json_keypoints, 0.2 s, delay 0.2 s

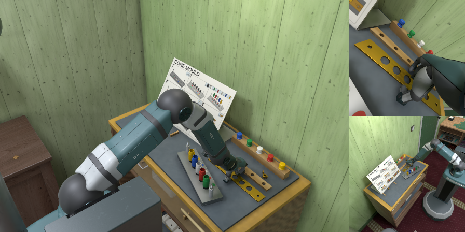R 73 -616 870, 0 -1 -100, 0 -100 1, 29, tips 16 17 107, 16 77 107, 6 44 74. Base. Camera -557 148 1918, 64 -47 -60, -60 -80 -1
{"arm": {"points": [73.4, -614.1, 989.6, 73.5, -591.2, 869.3, 73.3, -640.1, 869.9], "thumb": [15.9, 16.6, 106.7], "index": [16.0, 77.4, 107.3], "middle": [6.0, 43.6, 74.1]}, "base": [0.0, 0.0, 0.000]}

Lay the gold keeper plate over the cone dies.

{"arm": {"points": [73.5, -614.6, 988.0, 73.6, -592.7, 868.0, 73.5, -636.3, 868.0], "thumb": [16.4, 18.4, 106.7], "index": [17.2, 70.6, 107.9], "middle": [6.0, 43.6, 74.2]}, "base": [0.0, 0.0, 0.001]}
